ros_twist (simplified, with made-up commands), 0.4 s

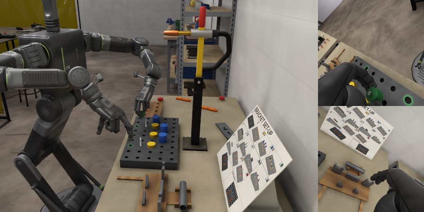R 462 -382 222, 0 0 -100, 100 0 0, 96, tips 15 -12 123, 24 105 124, 6 106 125, -10 40 66, -22 39 60. L 399 71 100, 0 1 -100, 23 97 1, 23, tips 15 -27 124, 23 -66 125, 6 -65 126, -10 -43 56, -22 -41 51. Base. Camera 834 -1127 670, -25 89 -39, 96 28 0

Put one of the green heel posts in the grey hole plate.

right_twist: {linear: {x: 0.000, y: -0.001, z: -0.001}, angular: {x: 0.00, y: 0.00, z: 0.00}}
right_gripper: {position: 0.096}
right_thumb: {thumb_x: 0.000, thumb_y: 0.000, thumb_z: 0.000}
right_index: {index_x: 0.000, index_y: 0.000, index_z: 0.000}
right_middle: {middle_x: 0.000, middle_y: 0.000, middle_z: 0.000}
right_ring: {ring_x: 0.000, ring_y: 0.000, ring_z: 0.000}
right_little: {little_x: 0.000, little_y: 0.000, little_z: 0.000}
left_twist: {linear: {x: 0.000, y: -0.259, z: -0.037}, angular: {x: 0.00, y: 0.00, z: 0.25}}
left_gripper: {position: 0.008}
left_thumb: {thumb_x: 0.000, thumb_y: 0.000, thumb_z: 0.000}
left_index: {index_x: 0.000, index_y: 0.000, index_z: 0.000}
left_middle: {middle_x: 0.000, middle_y: 0.000, middle_z: 0.000}
left_ring: {ring_x: 0.000, ring_y: 0.000, ring_z: 0.000}
left_little: {little_x: 0.000, little_y: 0.000, little_z: 0.000}
cmd_vel: {linear: {x: 0.000, y: 0.000}, angular: {z: 0.000}}
